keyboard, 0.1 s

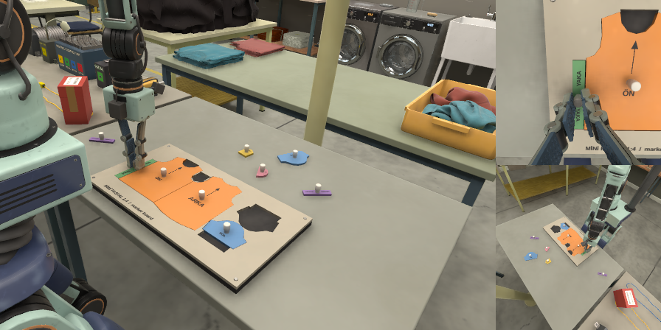R -244 468 767, 0 100 0, 92 0 -40, 12. Base. Camera 498, 4 52 85, 100 -7 0

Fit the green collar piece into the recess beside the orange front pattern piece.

> z11
